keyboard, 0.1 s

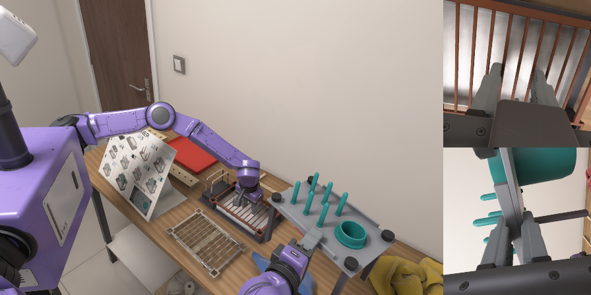R 238 519 420, 67 0 74, 0 100 0, 16. L 143 777 768, 13 98 15, 74 0 -67, 39. Base. Camera 1691, 2 55 84, 100 -4 0

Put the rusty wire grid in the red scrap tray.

R> x16 L> x8
